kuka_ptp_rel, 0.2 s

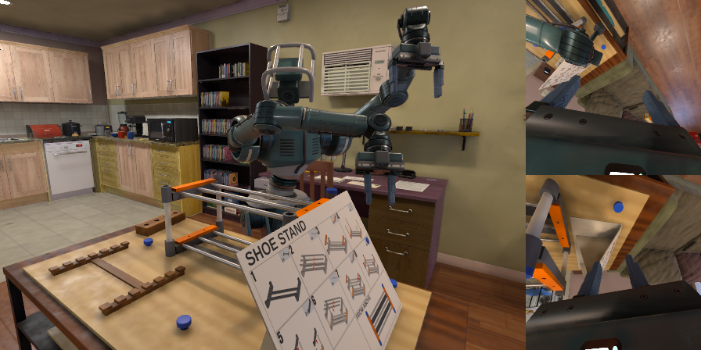R joints 107 5 -106 67 -103 86 -86, 619 -57 228, 47 -31 -83, 54 84 -1, 42. L joints 123 13 -77 46 -81 107 -160, 557 100 495, 29 -18 -94, 35 93 -7, 110. Torso joints 383. Base. Camera 1161 -599 436, -90 38 -20, 39 92 0

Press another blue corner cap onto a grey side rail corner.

R: PTP_REL {A1 -5.23, A2 -2.60, A3 -1.92, A4 -5.37, A5 -2.71, A6 -5.73, A7 -2.49}
